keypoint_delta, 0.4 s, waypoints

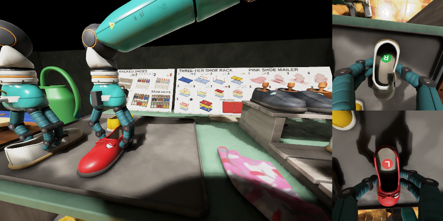R -144 158 292, 0 100 -1, 98 0 -20, 45, tips 0 -30 145, 12 32 146, -12 33 146. L -331 158 277, 0 100 1, -99 0 13, 46, tips 0 26 145, 12 -36 146, -12 -38 146. Base. Head 0 15. Camera 202, 0 26 97, 100 0 0

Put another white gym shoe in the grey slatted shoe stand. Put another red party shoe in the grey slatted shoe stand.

R520430500515500497485500503t500524492i500481496m500479495 L510440500516500503484500497t500475490i500520496m500522496 B500500500
